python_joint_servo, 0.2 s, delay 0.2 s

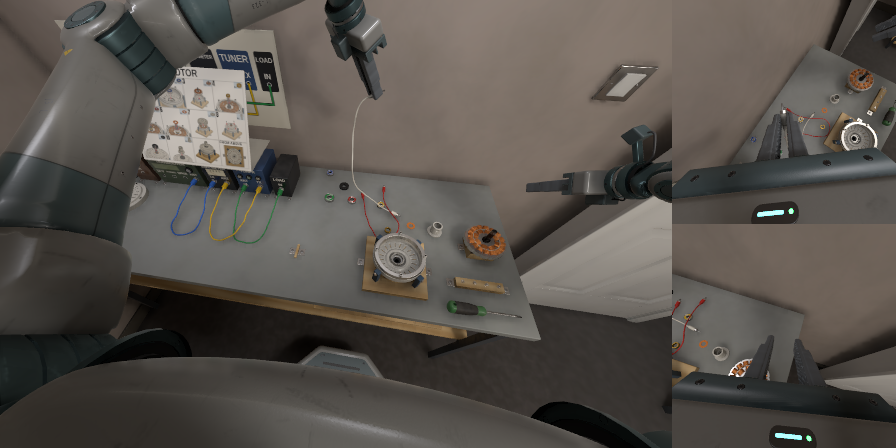R joints 110 79 -119 113 -113 42 34, 645 -470 229, 65 12 -75, 18 -98 -1, 37. L joints 101 24 -80 85 -89 75 14, 732 7 406, 33 -38 -87, -76 -65 0, 11. Torso joints 747. Base. Camera 128 10 663, 58 9 -81, 15 -99 0
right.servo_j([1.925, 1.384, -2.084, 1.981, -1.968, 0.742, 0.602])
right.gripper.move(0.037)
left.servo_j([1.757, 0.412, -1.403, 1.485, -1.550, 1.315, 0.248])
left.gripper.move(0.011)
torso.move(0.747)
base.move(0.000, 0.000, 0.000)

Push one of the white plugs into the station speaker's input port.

right.servo_j([1.926, 1.384, -2.083, 1.981, -1.967, 0.744, 0.601])
left.servo_j([1.809, 0.270, -1.397, 1.459, -1.646, 1.246, 0.446])
left.gripper.move(0.000)
